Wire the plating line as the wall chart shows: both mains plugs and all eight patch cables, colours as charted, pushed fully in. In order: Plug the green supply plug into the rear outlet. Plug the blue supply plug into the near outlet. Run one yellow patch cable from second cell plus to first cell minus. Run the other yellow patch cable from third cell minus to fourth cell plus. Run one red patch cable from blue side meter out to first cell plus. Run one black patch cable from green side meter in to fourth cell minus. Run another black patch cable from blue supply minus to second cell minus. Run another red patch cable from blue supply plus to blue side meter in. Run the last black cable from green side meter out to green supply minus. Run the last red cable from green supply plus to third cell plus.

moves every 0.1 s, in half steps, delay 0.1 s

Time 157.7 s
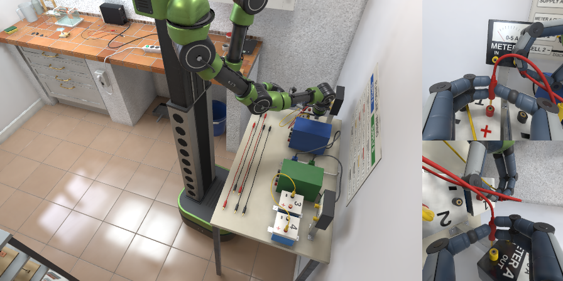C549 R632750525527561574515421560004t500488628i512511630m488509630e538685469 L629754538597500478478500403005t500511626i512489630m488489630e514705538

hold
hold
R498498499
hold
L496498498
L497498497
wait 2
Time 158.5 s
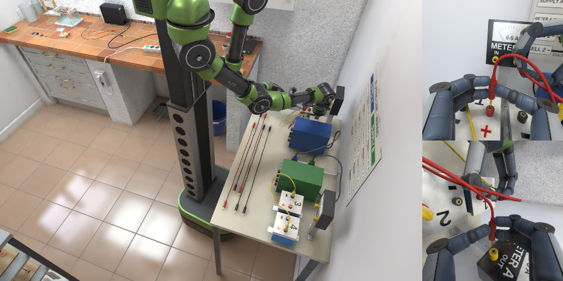C549 R632750525528561574515421560004t500488628i512511630m488509630e538684469 L629754538597500478478500403005t500511626i512489630m488489630e514705538

hold
R499498497501500498500 L498500499
R501498498500498496500 L498502499
R504496495498496495500 L499508497
R507496494497496492500 L502512496
R508494492 L502514496
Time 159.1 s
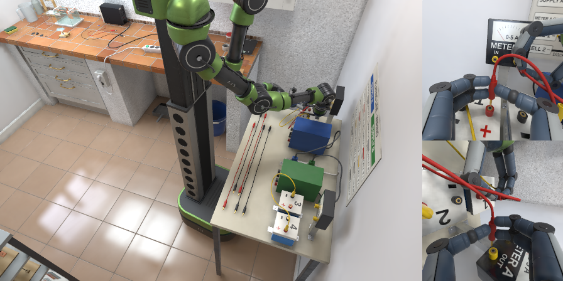C549 R632750525528561574513421560004t500488628i512511630m488509630e538685469 L629755537597500478478500403005t500511626i512489630m488489630e514705539

R509496493498496495500 L501514498
R509496493 L499514497
R511496494 L498514499
R511498494 L498514499
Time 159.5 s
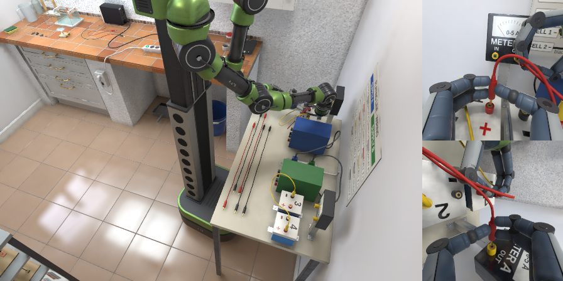C549 R634749524528561574510421561004t500488628i512511630m488509630e539684469 L629757537597500478478500403005t500511626i512489630m488489630e516705539

R514498493 L496516498
R516498492 L496518498499500502500
R519496491t500511494i500489493m500490495 L497522497
R522498489t500513492i500487492m500489494 L499522497
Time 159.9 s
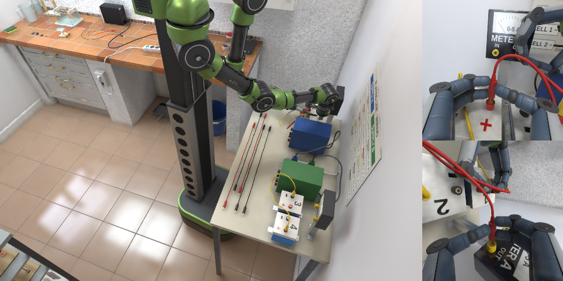C549 R636749523528561574509422561004t500488628i512511630m488509630e542681469 L629759537597499478478500403005t500510626i512489630m488488630e517706540

R519498491t500514491i500486491m500488493 L499524497
R521496491 L496524498
hold
R518496492 L499516497
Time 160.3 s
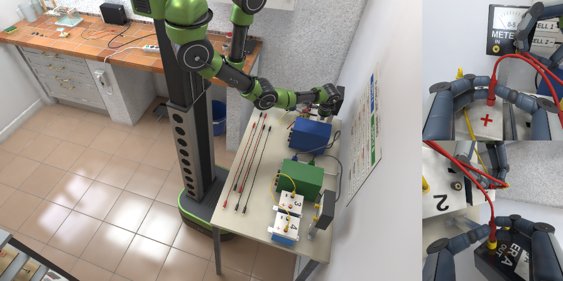C549 R638749522528561574509422561004t500489627i512511630m488509630e545678469 L629762537597499478478500403005t500511626i512489630m488488630e519706541

hold
hold
hold
R509498495 L497512497
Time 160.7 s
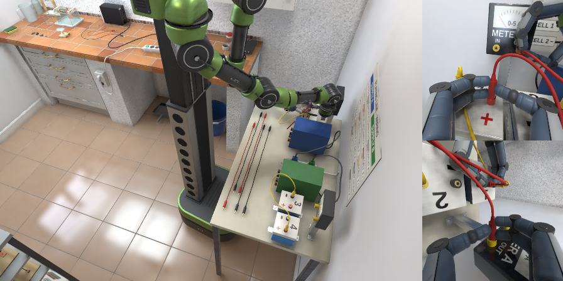C549 R638749522528561574509422561004t500489627i512511630m488509630e545678469 L629762537597499478478500403005t500510626i512488630m488488630e519706541

R505498498 L497508497
R503498499 L497504497
R498498499t500510494i500489493m500491495 L497500497
Rt500504498i500496498m500497498 Lt500491495i500509495m500509495
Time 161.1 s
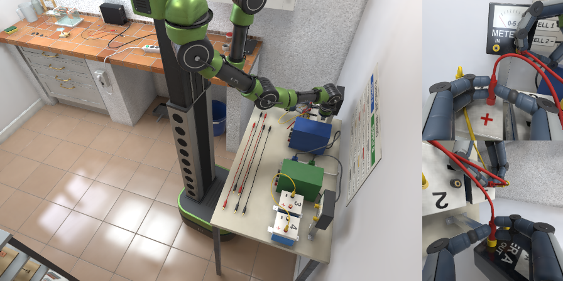C549 R638749522528561574509422561004t500489627i512511630m488509630e544679469 L629762537597500478478500403005t500510626i512488630m488488630e519706541

Rt500499500i500501500m500501500 L497500497500500500500t500500501i500501499m500501499
Rt500498500i500502500m500502500 Lt500506503i500496501m500496501
Rt500497500i500503500m500503500 Lt500507503i500495500m500496500
Rt500497500i500503500m500503500 Lt500508503i500496500m500496500
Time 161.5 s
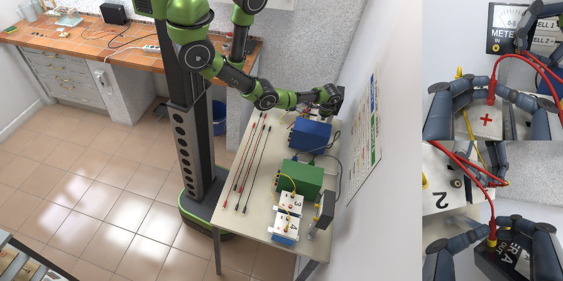C549 R638749522528561574509422561007t500487628i512513631m488511630e544679469 L629762537597500478478500403008t500512627i512487630m488486631e518706541

Rt500497500 Lt500504501m500497500
Ri500502500 Lt500501500i500499500
Rt500499500m500502500
R492492494t500499501m500502500 L488498502
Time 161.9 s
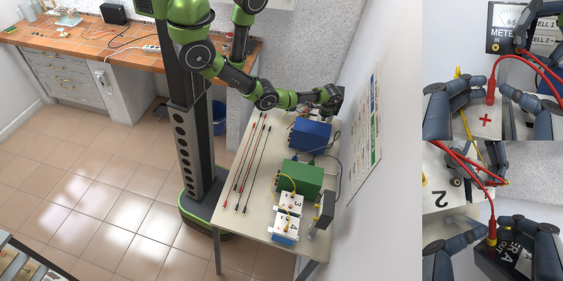C549 R639749522528561574509422561013t500484628i512515631m488514630e544679469 L630762537597500478478500403018t500518630i512483630m488483631e518706541

R490488487m500502500 L479498504
R489482480 L459492509
R488478476t500499501 L440484514
R488480478 L425470515500502500500
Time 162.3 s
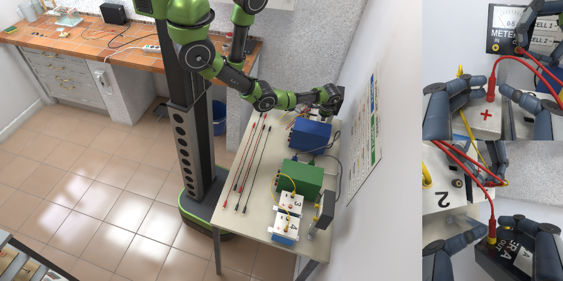C549 R638747520528561574509422561016t500483629i512516631m488516631e541682467 L626761538597500477477500403018t500518629i512483630m488483631e515705538

R486484481500502500500 L421456513503508499500
R481484479498506504500t500501500 L438444503506518500500t500498499i500502499m500502499
R473482476497510507500 L463438491510528502500t500499500i500501500m500502500
R465476470497514512500 L486438481516536504500t500498499m500502499
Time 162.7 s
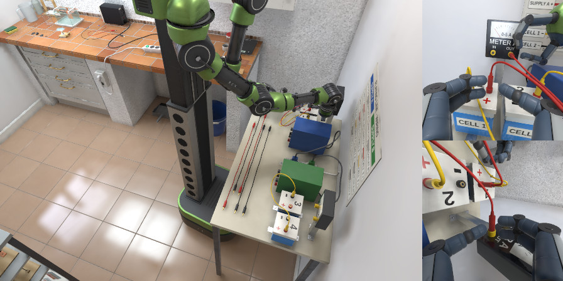C549 R636745517528562574510422561016t500483629i512516631m488516631e539684466 L616756539597501474474501403018t500518629i512483630m488482631e511703531

R458476465497516512500 L498440473518542508500t500496498i500503499m500503499
R453476461495518513500 L503446471521544511500t500500501i500500501m500501500
R446478458495518513500 L501452470524544514500t500501501m500500501
R441482454495518513500 L500460470528540516500i500499501
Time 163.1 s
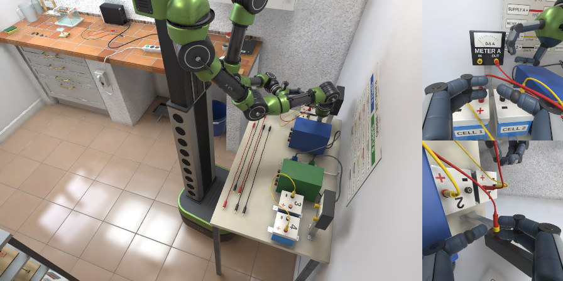C549 R631742512531565570520424562015t500484629i512516631m488516631e533689464 L614747536589508455454508411012t500515628i512485630m488485630e510703530

R438486451495520511500 L500466468532538517500
R433492448495520511500 L499472465534536518500
R430498445495522511500 L498478462535534521500
R424506443495524511500 L497484460537530520500
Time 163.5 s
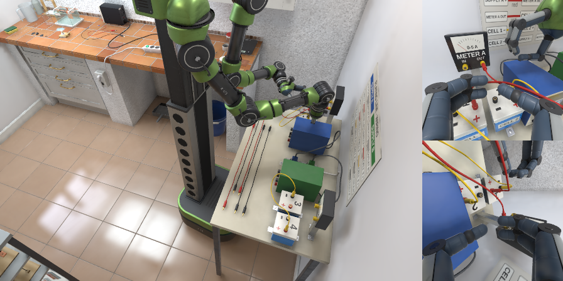C549 R622739505534569564532428561015t500484629i512516631m488516631e524695461 L615742530576524440435516425015t500516629i512484631m488484631e512704534

R418512441495524511500 L497488455540528519500
R412520436496526509500 L493490449543526517500
R404526433497526512500 L489494443543524516500
R398534428497528512500 L478496437544522514500
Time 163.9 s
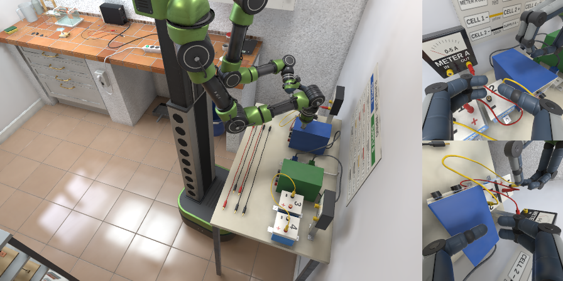C549 R608742494538573557545432557015t500484629i512516631m488516631e509702456 L614740522560548436421523443015t500516629i512484631m488484631e512705541

R392540425497530512500 L469498433546522510500
R385546422497532514500 L456498434544520507500
R381548421497532514500 L443500440543520505500
R379548420496534516500 L427502453542520504500
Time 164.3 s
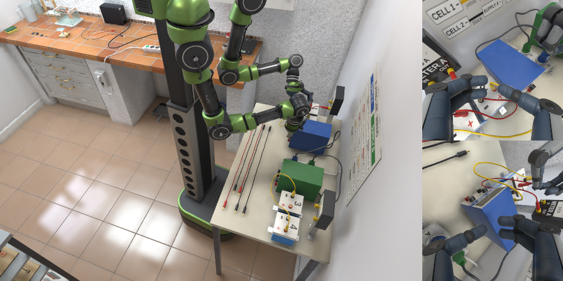C549 R594747483542576550557436551015t500484629i512516631m488516631e496706453 L610741513551565443414529457015t500516629i512484631m488484631e511705545

R379548420496534516500 L415504465540520503500
R379548420495534517500 L404508482538520503500
R382548419495534517500 L398510497535518504500
R383546415495534517500 L393514512533518503500
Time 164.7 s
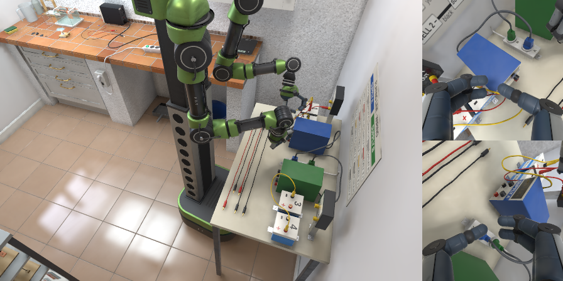C549 R575755470543581540571442540015t500484629i512516631m488516631e477707450 L598742507543578454410535474015t500516629i512484631m488484631e505703552

R384544413492536518500 L393518523531518504500
R388544411492536518500 L398526534530518506500
R391544408492538518500 L404532538528520505500
R397546404491540518500 L414542540527520507500
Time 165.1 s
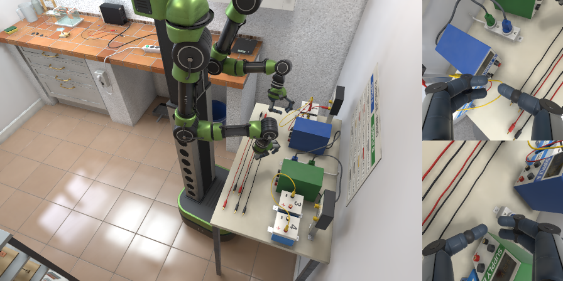C549 R557763456542586530583450527015t500484629i512516631m488516631e462706452 L581745509538586465407536489015t500516629i512484631m488484631e496698561

R401548399490542520500 L427554541526522506500
R410550394489544521500 L444570537525522508500
R417552390489546521500 L458582535525524508500
R426552385488546523500 L475592529525524508500
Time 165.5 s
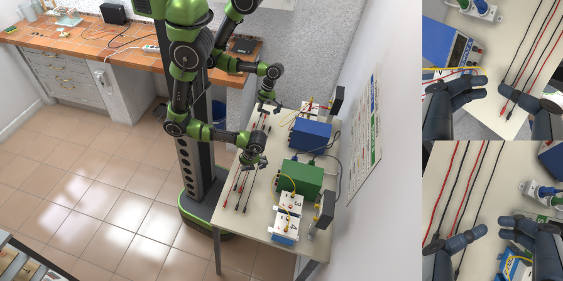C549 R541770439538591517591460509015t500484629i512516631m488516631e455704459 L568753516531591474406534505015t500516629i512484631m488484631e491695568

R437552379488546523500 L491600527524524510500
R448548375489546526500 L507602525525524512500
R455544373491546527500 L519600523527524513500
R463536379494542526500 L524592521526522515500
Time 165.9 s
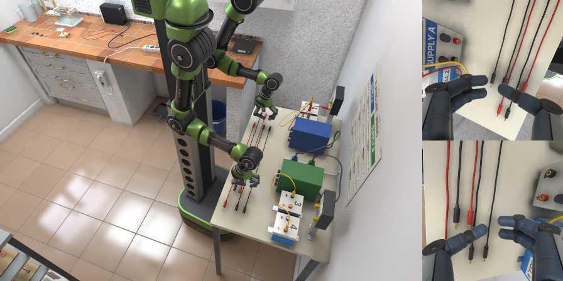C549 R529779418528596502595473485015t500484629i512516631m488516631e463705463 L566770521522596484406526523015t500516629i512484631m488484631e498698567

R471532391496536524500 L527582518524518516500
R481528419498526521500 L523564512518512514500
R492524447499516517500 L518546508513508512500
R498518473 L511528505
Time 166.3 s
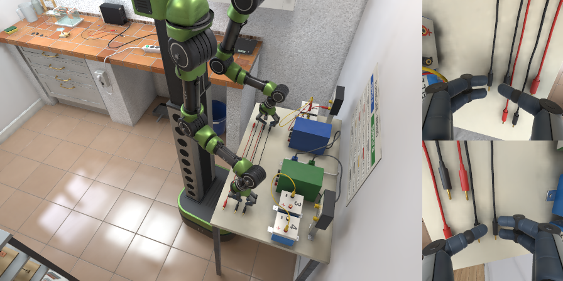C549 R525784403517599497593483468015t500484629i512516631m488516631e472707458 L569782524514599493407516534015t500516629i512484631m488484631e505702563

R500512489500504506500 L506516502
R499506497500502504500 L499508502
hold
hold
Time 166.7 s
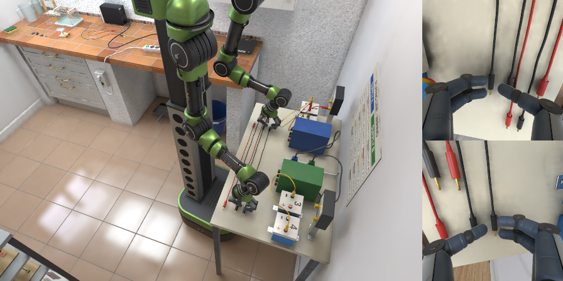C549 R525787399512599496593488465015t500484629i512516631m488516631e476707454 L571786524511599496408512536015t500516629i512484631m488484631e509703560

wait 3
L499500502
R500500500
L500500504
hold
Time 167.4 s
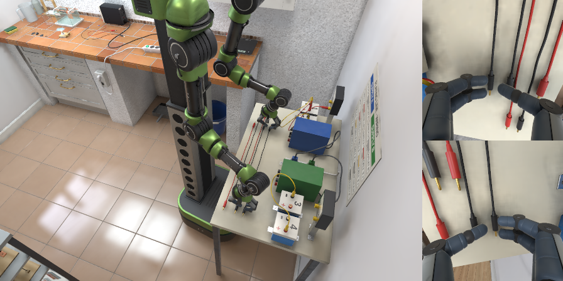C549 R524787399511599496593489465015t500484629i512516631m488516631e476707454 L571786524511599496408512536015t500516629i512484631m488484631e509703560

L499500502
hold
hold
R503504499500500504500 L502506501502498505500
R505510498503498510500 L506514500503498508500
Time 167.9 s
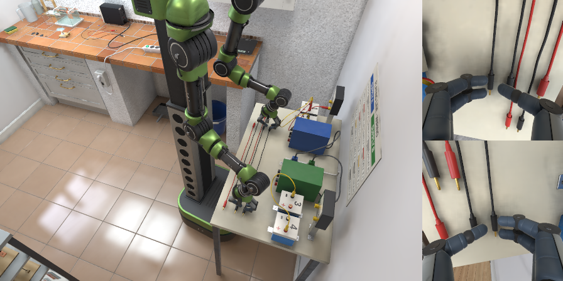C549 R525787399510599496593489465015t500484629i512516631m488516631e476707454 L571787524511599496407511536015t500516629i512484631m488484631e509703560

R508518497505498515500 L511522500505496513500
R508524497506498518500 L511530500505498513500
R505526498505500515500 L509530499505498513500
R503524499503500510500 L504526502
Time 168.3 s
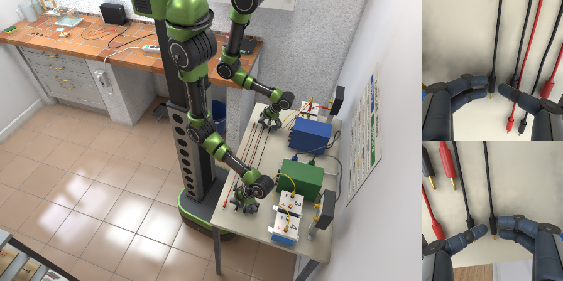C549 R526790399503600499594497465015t500484629i512516631m488516631e480707450 L572790524505600498407505535015t500516629i512484631m488484631e513705557

R498518499 L499520502
R497514501 L497514503
Rt500499501 L497510501
Lt500502502
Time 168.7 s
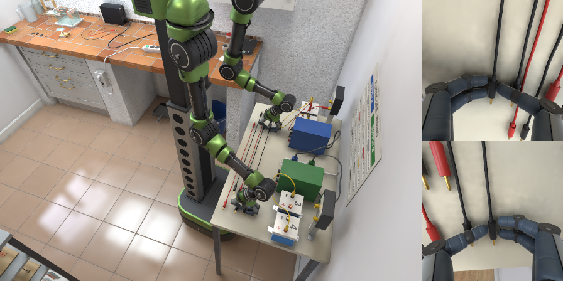C549 R526793399500600499594500465014t500485628i512516630m488516630e483707447 L572793525502600500406502535013t500515628i512484631m488484631e517705555

hold
Rt500502502i500496500m500496500 Lt500499502i500504500m500504500
Rt500503502i500495500m500495500 Lt500497502i500505500m500505500
hold
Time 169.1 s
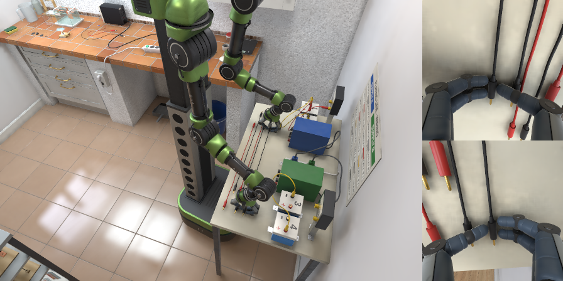C549 R526793399500600499594500465010t500486628i512514630m488514631e483707447 L572793525501600500406502535010t500514628i512487630m488487630e517705555

Rt500498501i500495500m500495500 Lt500502502i500502500m500502500
Rt500503498i500497498m500497498 Lt500497499i500504498m500504498
Rt500507495i500494496m500494496 Lt500492496i500508496m500508496
Rt500512493i500492495m500492495 Lt500488493i500511494m500511494
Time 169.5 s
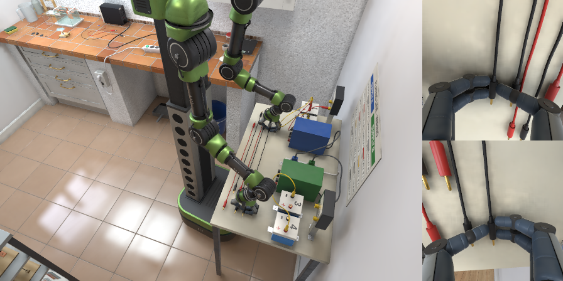C549 R526793399500600499594500465007t500487627i512511630m488511630e483707447 L572793525502600500406502535007t500513627i512488630m488488630e517705555

Li500510495m500510495
hold
hold
R497498501501500498500t500513492i500490495m500490495 L499500502t500487492i500512494m500512494
R497492501500500496500i500489494m500489494 L498494499500498496500t500486491
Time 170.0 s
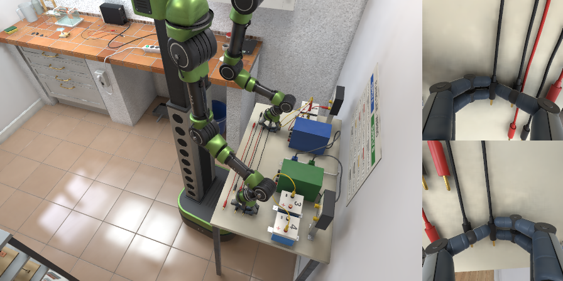C549 R526793399500600499594500465006t500488626i512511629m488511629e483707447 L572793524502600500406502535006t500512627i512489629m488489630e517705555

R496476505496500490500t500514492 L494476498496498490500m500512493
R495456507492500482500i500488494m500488494 L491456496493500484500i500512493
R493436512492504473500 L483434495489504480500
R495422513491508464500 L475422492486508477500
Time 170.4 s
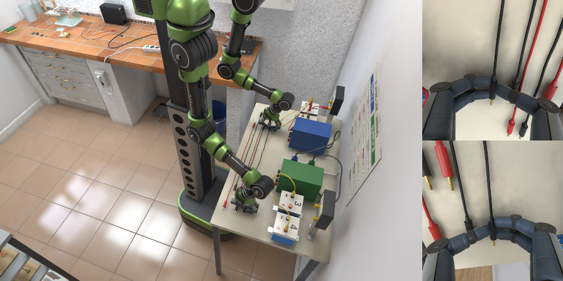C549 R526788399508600497593491465005t500489627i512512630m488511630e477707452 L572788524509600497407509535005t500511626i512489630m488489630e511704559

R497420512493514460500 L467420486481516477500
R501424509495520459500 L463422480478524480500
R506426502498526458500 L462424476476530484500
R510424496500528459500 L464424472476534486500
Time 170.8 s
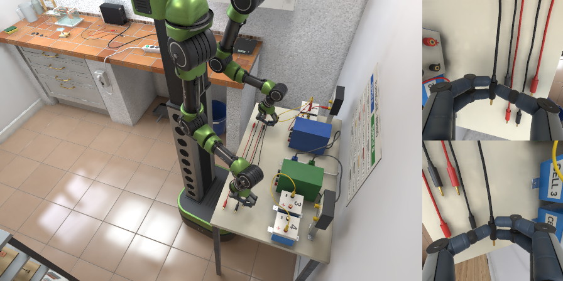C549 R526777401527596492587473459005t500489627i512512630m488511630e471706460 L567777521518597487412522541005t500511626i512489630m488489630e503701566

R512422487500530459500 L467424469477536488500
R513420479501530460500 L471424466476538490500
R512420470501532460500 L475426462477540493500
R513420464503532460500 L479428457479542493500
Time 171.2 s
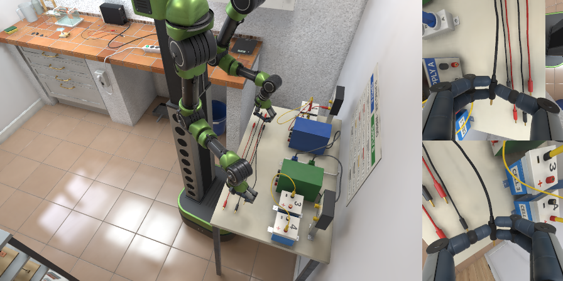C549 R528764398546588487571455445005t500489627i512512630m488511630e468705467 L563765516520593471423534554005t500511626i512489630m488489630e497696574

R516422457505532461500 L482432445479542493500
R520424452508530460500 L485436437479542493500
R524430447508530460500 L487440427479540493500
R528436447509528458500 L487446417479540493500
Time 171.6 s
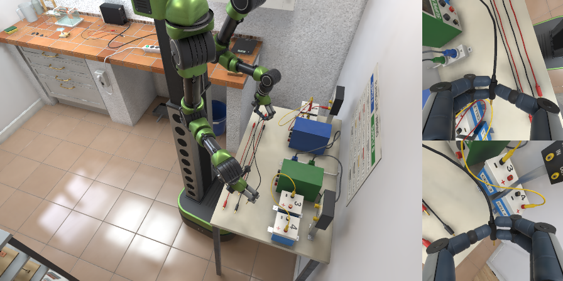C549 R531752391561577480549444433005t500489627i512512630m488511630e471705469 L560754507515589456438543566005t500511626i512489630m488489630e499695578

R531442450510526459500 L487450406479538493500
R537446452513526458500 L485454394480538492500
R541454458513524458500 L483458385480536492500
R546462463516524457500 L480462375479536493500
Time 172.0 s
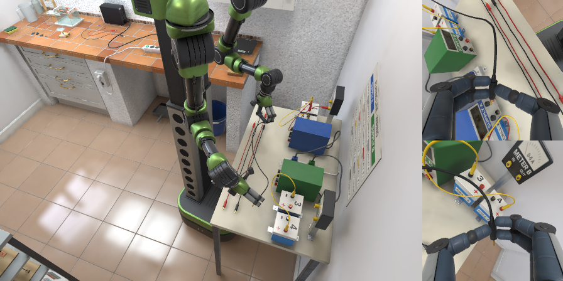C549 R537742383573563474525440424005t500489627i512512630m488511630e474706466 L558746492509583444455553572005t500511626i512489630m488489630e508698579

R549470470516522457500 L479466368481534494500
R549476475517522457500 L480468364483534495500
R547486480517520459500 L483472361483532493500
R546492482516520461500 L489474359485532494500
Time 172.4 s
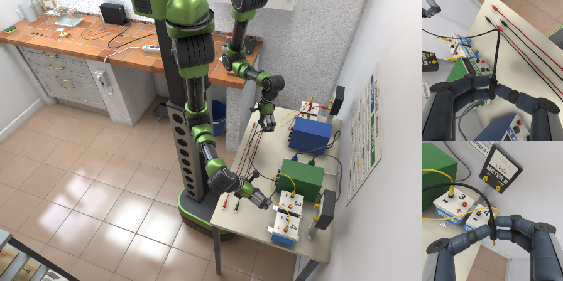C549 R546737378583546469499445416005t500489627i512512630m488511630e476706463 L554740468499576435472563573005t500511626i512489630m488489630e523705567

R542498487515520463500 L496476358487530495500
R541502491517520464500 L505478357489530495500
R537508494516520466500 L515480359490530494500
R536514496516518466500t500512492i500487492m500488492 L525484361490528492500
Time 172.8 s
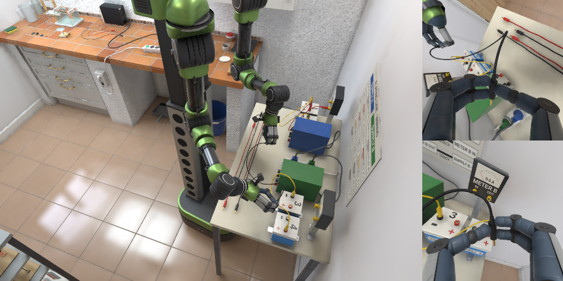C549 R553737376587532463480455413005t500489627i512512630m488511630e476706463 L555737445490572431487568572005t500511626i512489630m488489630e533707548

R534518497516518467500 L535488363492528492500
R531520498516518467500 L545492365492526492500
R530522500513518469500 L551498365492526492500
R530524501513516469500 L557504368490524492500
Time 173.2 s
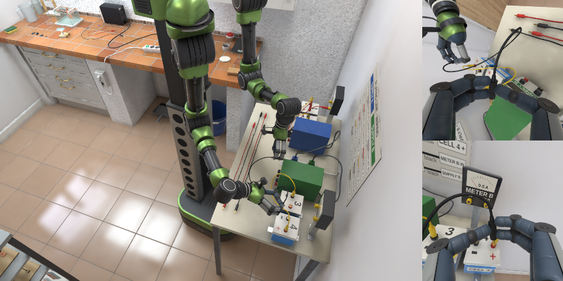C549 R559740375588520457464468412005t500489627i512511630m488511630e475706463 L561735422482569430500571570005t500511626i512489630m488489630e541705527

R529528503513516469500 L557516372490524492500
R529528503516516467500 L556526374489522491500
R531532504516516467500t500514491i500487493m500488493 L550542378489520491500
R529536503516516467500 L546552383486520492500
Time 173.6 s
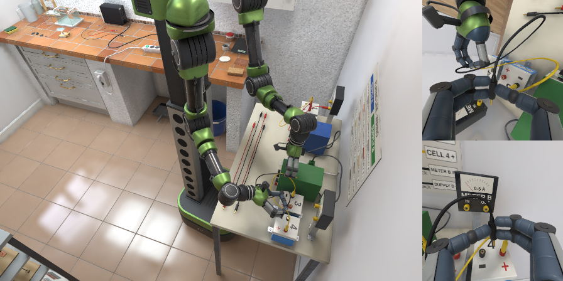C549 R563744375587510451454480414005t500489627i512511630m488511630e475706462 L569738404477567429511574566005t500511626i512489630m488489630e547700513

R526540504516516472500 L539560395486518492500
R520544504514516476500 L535558410486514492500
R514540503511512483500 L530544437488508493500
R507534503506508490500 L527528461
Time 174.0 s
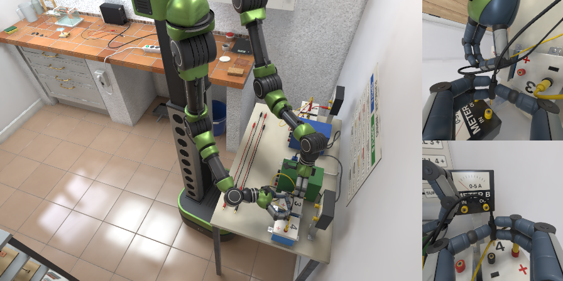C549 R568751374583501444444497417005t500489627i512512630m488511630e476707457 L576748385472562427521578559005t500511626i512489630m488489630e555689495

R503524503504504495500 L520514482
L512504492
R498506504
L502498501
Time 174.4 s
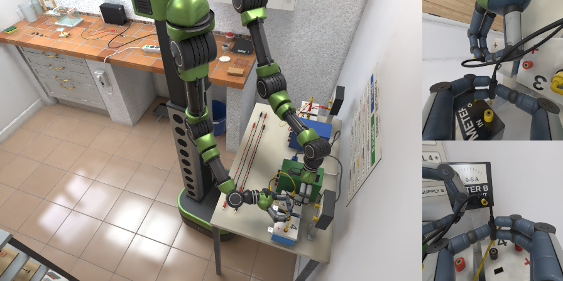C549 R568754374582500442442499418005t500489627i512512630m488511630e476707456 L579750383472561426522579557005t500511626i512489630m488489630e556686492

hold
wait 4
R500496504 L500498504
hold
hold
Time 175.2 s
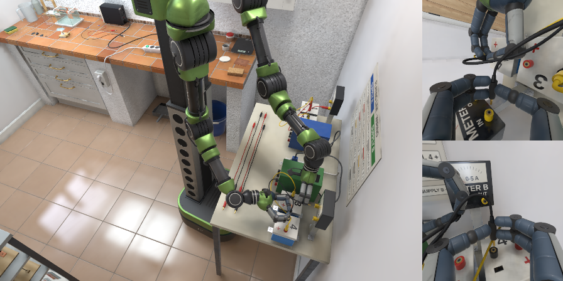C549 R568754374582500442442499418005t500489627i512512630m488511630e477707455 L579750383472561426522579557005t500511626i512489630m488489630e557686492

hold
R500500504 L501496503
R500502504 L503496503
R502506505 L508492501
R502508505 L513492501
R502510505 L515492500
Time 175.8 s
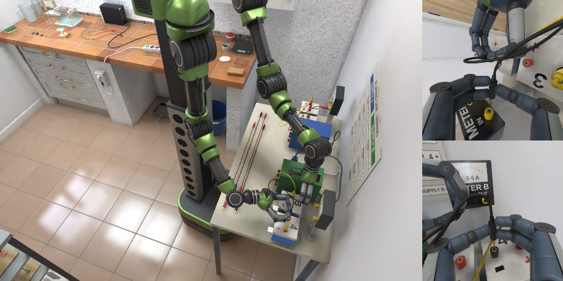C549 R569755375582500442442499418005t500489627i512512630m488511630e477707455 L579750383472561426522579557005t500511626i512489630m488489630e557686492

R502512505 L515494500
R500514504 L515496500
R501514503 L513496499
R499514502 L514496497
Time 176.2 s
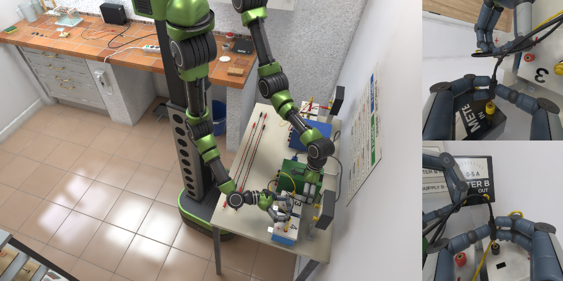C549 R569757375582500442442499418005t500489627i512512630m488511630e477707454 L582749382472561426522579557005t500511626i512489630m488489630e558684491

R499516502 L516496498
R498516504 L519496495
R500520504499500502500 L521498496
R500522504 L522498494
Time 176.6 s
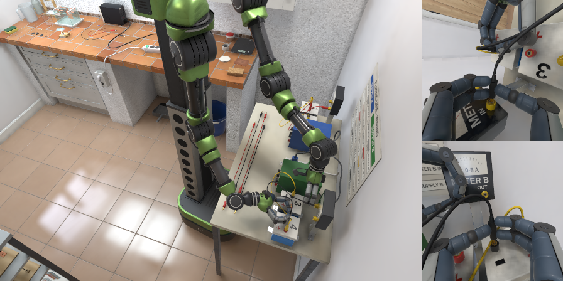C549 R569759375582500442442499418005t500490627i512511630m488511630e478707453 L584749381472561426522579557005t500511626i512489630m488489630e560682489

R501522503 L524498495
R500522504 L521496496
R500520504 L521496496
hold
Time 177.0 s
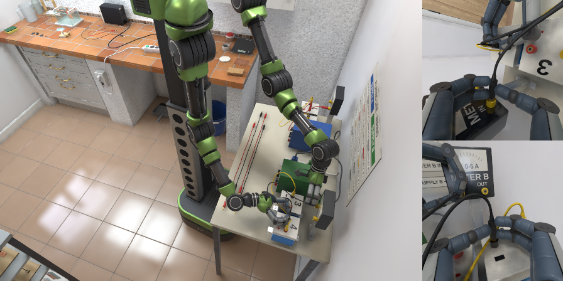C549 R569761375582499442442498418005t500490627i512511630m488511630e479707451 L585749381472561426522579557005t500511626i512489630m488489630e562680487

R502512501
hold
hold
R504508502
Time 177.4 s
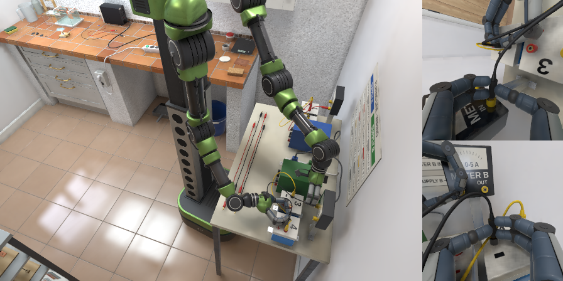C549 R568761375582499442442498418003t500491626i512511630m488511630e479707450 L586749381472561426522579557005t500511626i512489630m488489630e562679487

R504506502
R504502502
R504500502m500487493
R504498502t500508496i500491495m500491495
